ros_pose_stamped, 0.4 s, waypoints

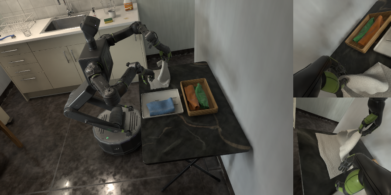R 400 -143 88, 0 0 -100, 71 70 0, 29, tips 15 25 124, 24 68 125, 6 69 125, -10 40 66, -21 39 59. L 545 8 158, 0 1 -100, -97 26 0, 2, tips 16 -40 123, 24 -57 125, 7 -57 125, -10 -43 56, -22 -42 50. Base. Camera 527 -1379 1029, -10 74 -66, 99 0 -15
right_pose: {position: {x: 0.4002, y: -0.1428, z: 0.0876}, orientation: {x: 0.387, y: 0.922, z: 0.001, w: 0.002}}
right_gripper: {position: 0.0289}
right_thumb: {thumb_x: 0.0147, thumb_y: 0.0248, thumb_z: 0.1239}
right_index: {index_x: 0.0236, index_y: 0.0685, index_z: 0.1253}
right_middle: {middle_x: 0.0061, middle_y: 0.0689, middle_z: 0.1248}
right_ring: {ring_x: -0.0097, ring_y: 0.0403, ring_z: 0.0657}
right_little: {little_x: -0.0209, little_y: 0.0388, little_z: 0.0594}
left_pose: {position: {x: 0.5454, y: 0.0078, z: 0.1580}, orientation: {x: -0.610, y: 0.792, z: 0.004, w: 0.003}}
left_gripper: {position: 0.0023}
left_thumb: {thumb_x: 0.0157, thumb_y: -0.0399, thumb_z: 0.1227}
left_index: {index_x: 0.0240, index_y: -0.0572, index_z: 0.1253}
left_middle: {middle_x: 0.0067, middle_y: -0.0572, middle_z: 0.1248}
left_ring: {ring_x: -0.0100, ring_y: -0.0431, ring_z: 0.0558}
left_little: {little_x: -0.0218, little_y: -0.0418, little_z: 0.0505}
base: {forward: 0.0000, left: 0.0000, turn_left: 0.000}

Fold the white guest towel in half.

right_pose: {position: {x: 0.4001, y: -0.1427, z: 0.0876}, orientation: {x: 0.387, y: 0.922, z: 0.001, w: 0.002}}
right_thumb: {thumb_x: 0.0146, thumb_y: 0.0251, thumb_z: 0.1239}
right_index: {index_x: 0.0236, index_y: 0.0687, index_z: 0.1254}
right_middle: {middle_x: 0.0061, middle_y: 0.0691, middle_z: 0.1249}
right_ring: {ring_x: -0.0097, ring_y: 0.0403, ring_z: 0.0666}
right_little: {little_x: -0.0206, little_y: 0.0388, little_z: 0.0594}
left_pose: {position: {x: 0.5881, y: 0.0076, z: 0.1533}, orientation: {x: -0.624, y: 0.781, z: 0.003, w: 0.002}}
left_gripper: {position: 0.0000}
left_thumb: {thumb_x: 0.0167, thumb_y: -0.0504, thumb_z: 0.1190}
left_index: {index_x: 0.0226, index_y: -0.0503, index_z: 0.1230}
left_middle: {middle_x: 0.0057, middle_y: -0.0502, middle_z: 0.1218}
left_ring: {ring_x: -0.0102, ring_y: -0.0433, ring_z: 0.0557}
left_little: {little_x: -0.0211, little_y: -0.0410, little_z: 0.0511}
